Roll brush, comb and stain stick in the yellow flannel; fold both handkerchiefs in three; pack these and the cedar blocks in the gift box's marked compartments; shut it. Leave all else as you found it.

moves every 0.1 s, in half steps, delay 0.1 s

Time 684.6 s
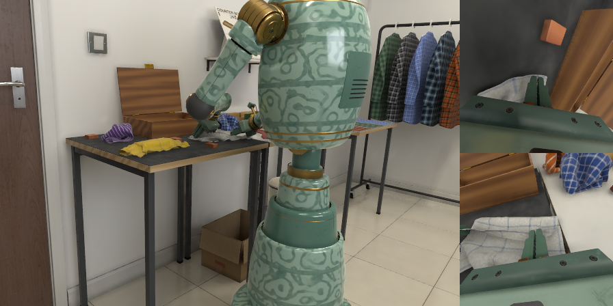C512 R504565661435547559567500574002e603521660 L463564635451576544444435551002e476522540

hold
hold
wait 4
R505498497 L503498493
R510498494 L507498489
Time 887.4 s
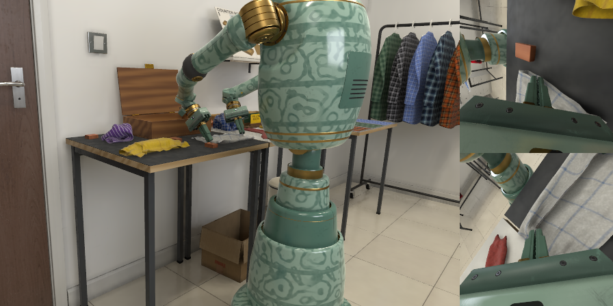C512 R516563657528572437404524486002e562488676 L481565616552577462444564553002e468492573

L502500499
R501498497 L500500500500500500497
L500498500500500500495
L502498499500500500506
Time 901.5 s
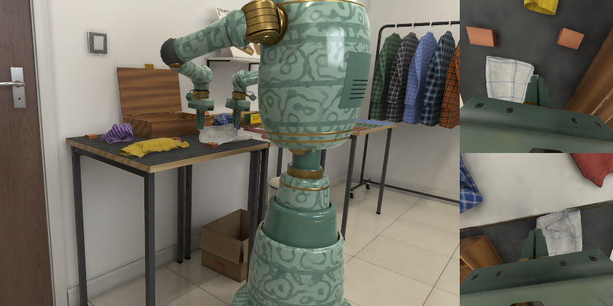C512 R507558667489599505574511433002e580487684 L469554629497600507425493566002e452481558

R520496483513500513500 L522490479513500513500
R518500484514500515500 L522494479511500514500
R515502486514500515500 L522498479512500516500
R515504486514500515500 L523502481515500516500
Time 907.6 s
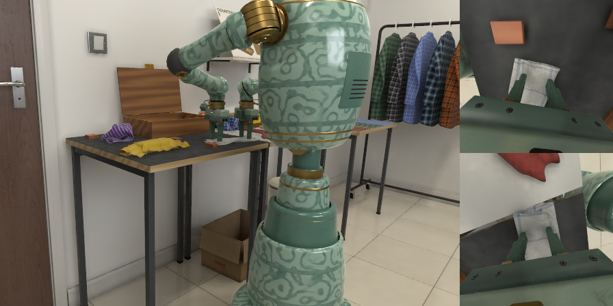C512 R518567648501600500564500423039e581495680 L486566623500600500435500576040e457489561

R502500499
hold
L500500500
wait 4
L502500499
R500500500 L502502499
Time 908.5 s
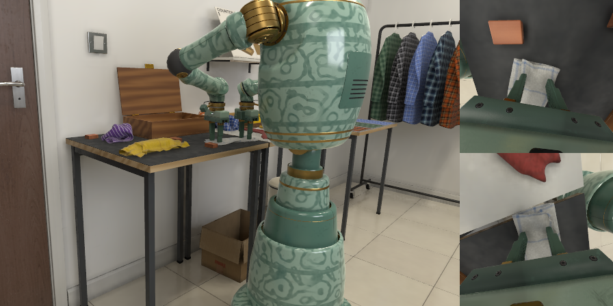C512 R518567648501600501564500423039e581495680 L486566623500600500435500576040e457489561

R500502500
L500502500
hold
R502502499 L500502500
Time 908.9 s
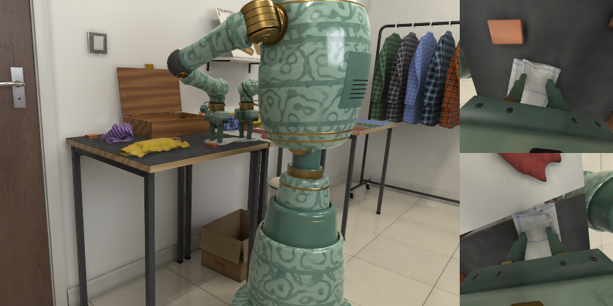C512 R518568648501600501564500423039e581495680 L486567623500600500435500576040e457490561

R501502497 L502502496
R502502496500498500500 L505502492500498500500
R506502494500496500500 L510502489500496500500
R509502492500494500500 L514502484500494500500
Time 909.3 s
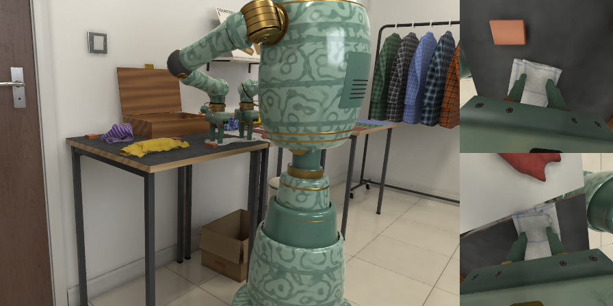C512 R519568648501600500565500424039e581495680 L487567622500600500435500576040e457490561

R510500489500492500500 L516502480500494500500
R510502489500492500500 L519502478500492500500
R510502486500492500500 L521502477500492500500
R512500485500492500500 L522502474500492500500
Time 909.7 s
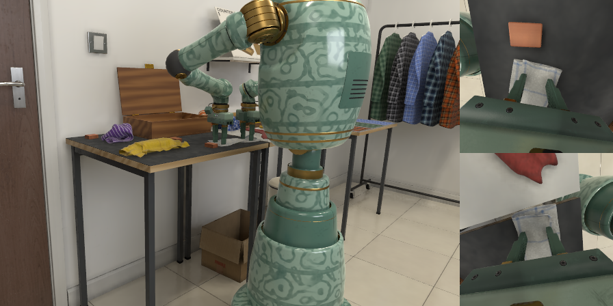C512 R521568646500600501569500428039e582496680 L491568618500600500431500572040e456490559

R511502488500492500500 L522502474499492498500
R510502489498492501500 L521502477499492498500
R508502490498494501500 L517502482500494500500
R506500494500496500500 L511502488498496501500
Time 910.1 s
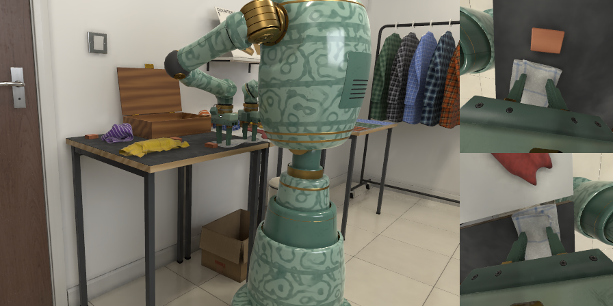C512 R523568643500600500573500432039e583496680 L495568614500600500426500568040e455491557

R504500495
L502502496
hold
hold
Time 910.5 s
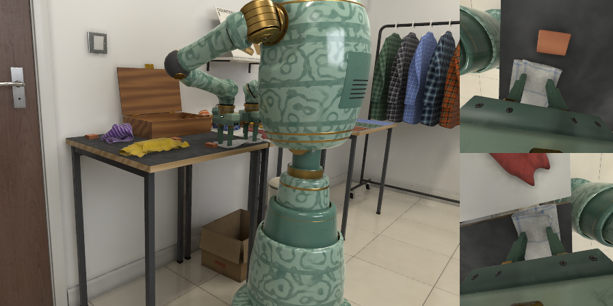C512 R523568643500600501574501433039e583496680 L496568612500600500426500567040e455491557

R500494500 L498482501500500500495
R498486501 L494462502
R497474502 L475444502503500501495
R498468504 L455434500505502504500
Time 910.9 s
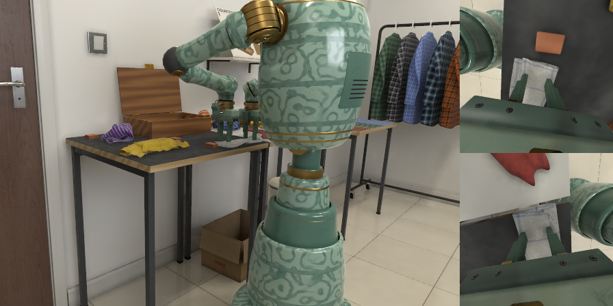C512 R523566643500600500574500433039e583495681 L495562613500600500426500567035e454488557

R497466507 L440438498508504509500
R495468508 L429446495509506511500
R492470510498500501500 L424450496509508511500
R492474510497500502500 L422452497510506512500
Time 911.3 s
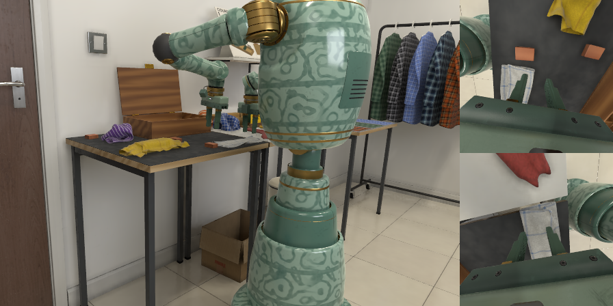C512 R522559644500600500574500433039e583491682 L480549612493600507428490569035e447479550

R494478509494500506500 L420456493509506514500
R494482509492500510500 L418462490507506512500
R495484508491498508500 L417472488506508510500
R494484509491500508500 L414482483504510510500
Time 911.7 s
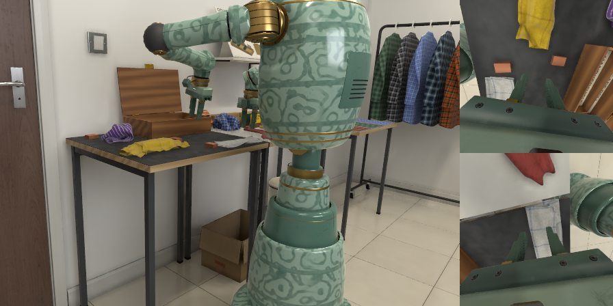C512 R521554646495600495574501433039e586489684 L463540610485598514433480572035e442472539

R492482510490500511500 L412490480504512510500
R490480511490500511500 L413494479504512510500
R490480511491500508500 L413494479504510510500
R491480515491500508500 L413494479504510510500
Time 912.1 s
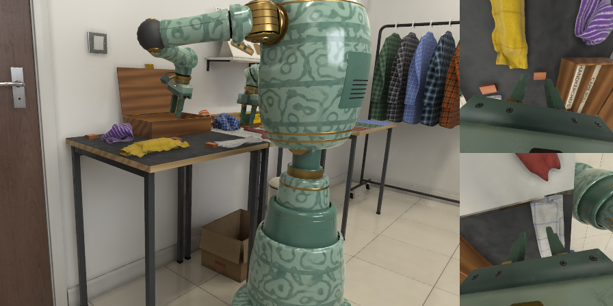C512 R519550649488598488574501433039e591488685 L443538606480596518442473577035e440471528

R490478514492500510500 L413496479504510510500
R491478513492500510500 L413494479504512510500
R491478513490500511500 L413494479502512511500
R492480514489500509500 L413494479503510508500
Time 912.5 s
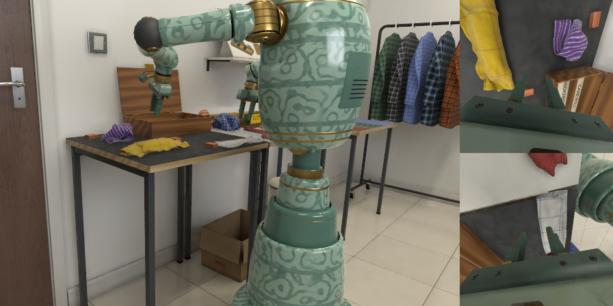C512 R516546652481596481574502433039e595486686 L424537601475594522450468581035e440471519

R491478515491500508500 L413494479503510508500
R491478513492500510500 L413496479504512510500
R491478513490500511500 L412502480503512512500
R491478513491500508500 L414508483502512511500
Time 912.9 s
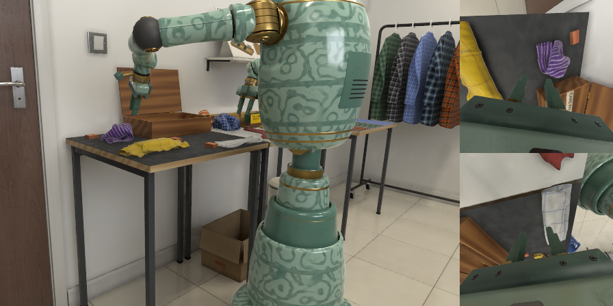C512 R514541655474593474574502433039e599485687 L404536596471592526459464584035e441471514

R491478515492500510500 L415514489501512509500
R490478514492500510500 L418520493502512511500
R491480513491500508500 L426520495500510512500
R495484510493500507500 L439520493501510509500
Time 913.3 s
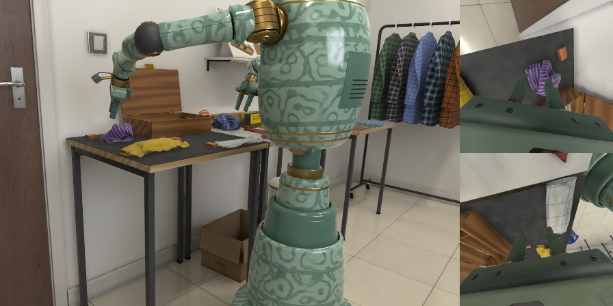C512 R512536658468589468574503433039e601484687 L385540594468590530470460587035e441474517

R495488508494500506500 L456514497502508506500
R498490504 L468510499500504504500
R498494501498500501500 L484504501499502503500
R500498500
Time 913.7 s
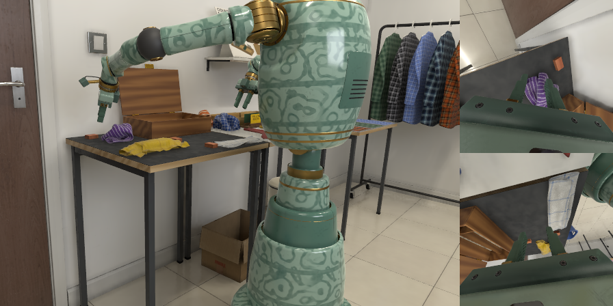C512 R511534660465587465574503433039e603483687 L376543593466589531476459588035e442477522

hold
hold
L500500507500506504510
L496502517500512507500
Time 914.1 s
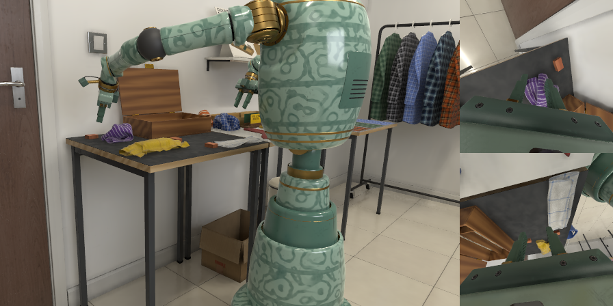C512 R511534660465587465574503433039e603483687 L376543593465588531477459588035e442478523

L494504525501520509500
L490506530500524512500
L489508531500526512500
L491506531501526513500
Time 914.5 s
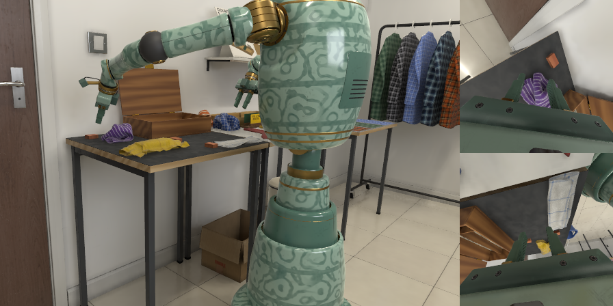C512 R511534660465587465574503433039e603483687 L374544599464586537494458591045e442479527

L491506531501526513500
L491506531501526513500
L491506527500524512500
L493504523499520510500
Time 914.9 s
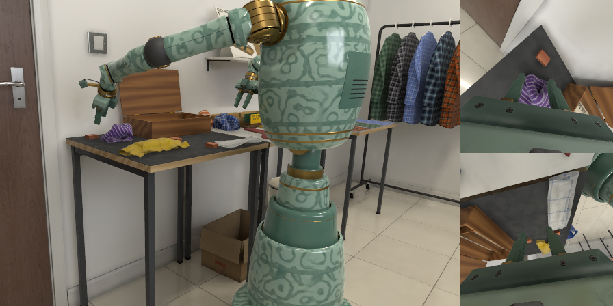C512 R511534660465587465574503433039e603483687 L372546606465582545516458589045e444483534

L495502518501514509500
L496500512502510506500
L499500506499506503500
hold
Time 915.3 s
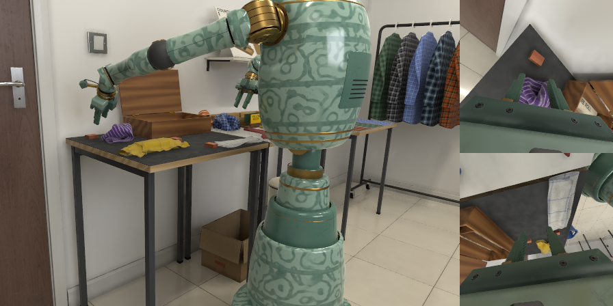C512 R511534660465587465574503433039e603483687 L371546609465580549528459587045e446484540

hold
L502504496501496502511
L507512493501492502500
L511522488499488503500
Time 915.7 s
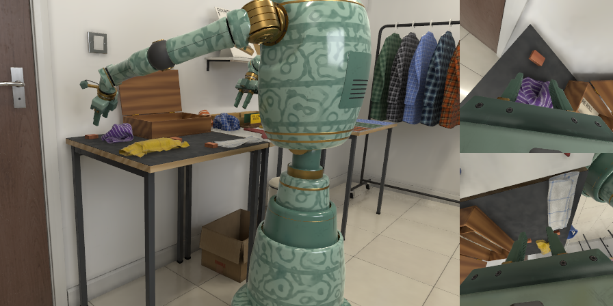C512 R511534660465587465574503433039e603483687 L371547609464580548527460588056e446484540

L512528485499484503500e496502474
L512532485501482502500e496502479
L510532489501482502500
L506536494499488503500
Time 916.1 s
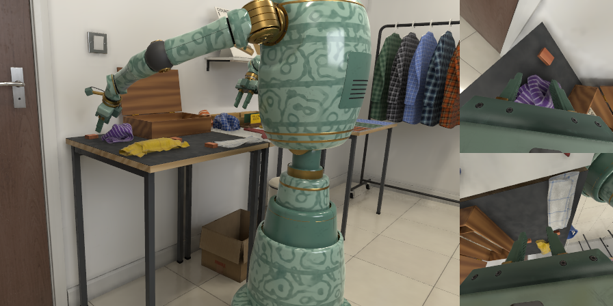C512 R511534660465587465574503433039e603483687 L373554606457579543516460590056e445485534

L498534501
L493530504
L493524507
L494518506
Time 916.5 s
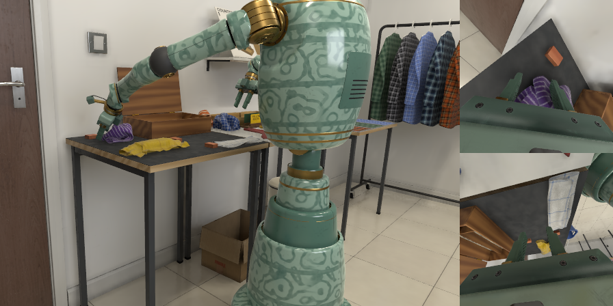C512 R511534660465587465574503433039e603483687 L373561607455579541513460591056e447489539

L496512505
hold
L500504500
hold
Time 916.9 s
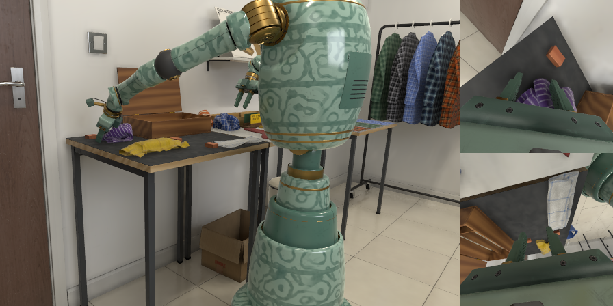C512 R511534660465587465574503433039e603483687 L372563607454579541513461591056e450491545

hold
L500502500500500500494
L500500500
L500498500502500499494
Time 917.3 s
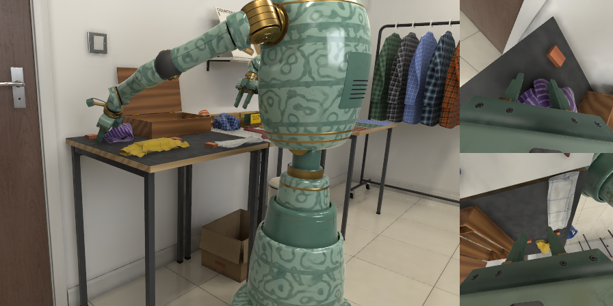C512 R511534660465587465574503433039e603483687 L372563607455579541513461591050e450491545

L500498500
L503500501501500502494
L504502502
L503502501500500500494
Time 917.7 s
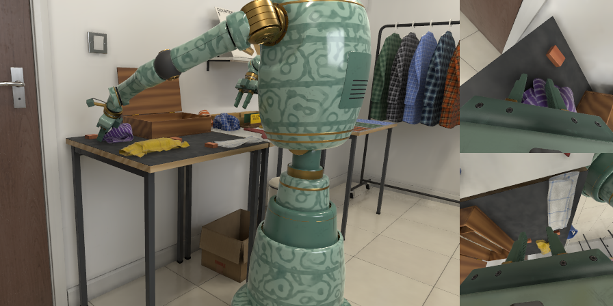C512 R511534660465587465574503433039e603483687 L372564608454579541513460591038e450491544

hold
L501500502500500500494
L501502502
L502502499500500500494
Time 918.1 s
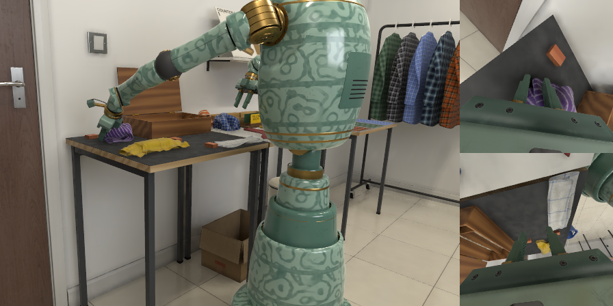C512 R511534660465587465574503433039e603483687 L372564608454579541513460591026e450492545

hold
L499498498500500500494
hold
L500498500500500500495
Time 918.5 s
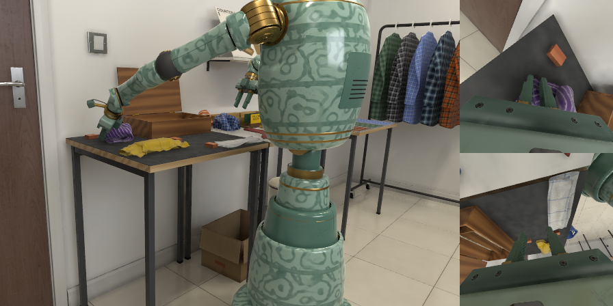C512 R511534660465587465574503433039e603483687 L372564608454579541513460591014e450492545

hold
L502498499500500500497
hold
L500500500500500500497
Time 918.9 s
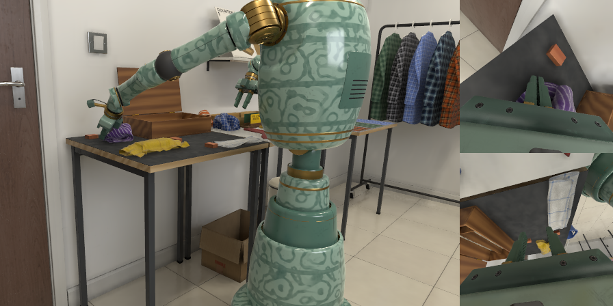C512 R511534660465587465574503433039e603483687 L372564608455579541513460591002e450492545

L500500500
hold
L502498499500500500504
hold
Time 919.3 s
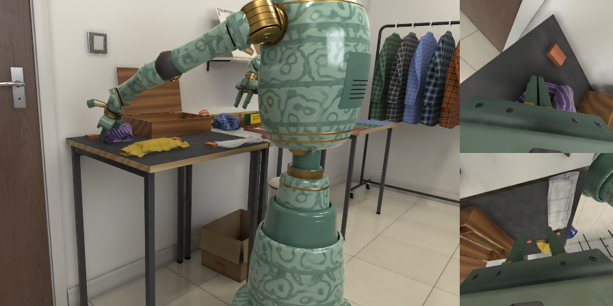C512 R511534660465587465574503433039e603483687 L372564608455579541513461591002e450492546

hold
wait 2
L502480499
L506460498499500498500
L511438498
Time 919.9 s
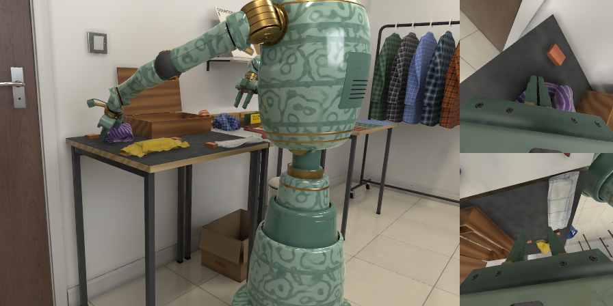C512 R511534660465587465574503433039e603483687 L372563608454579541513461591002e449491543

L512422497498500497500
L514416496
L516414495498500497500e478448462
L517414497498496494500
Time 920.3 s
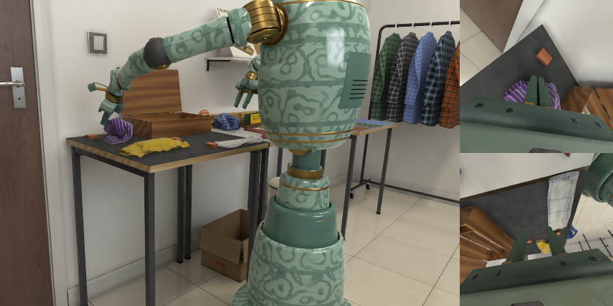C512 R511534660465587465574503433039e603483687 L375547607455580540512462592002e443482532

L518414495499494491500
L519414497499494491500
L519414497500496493500
L524416497500496493500
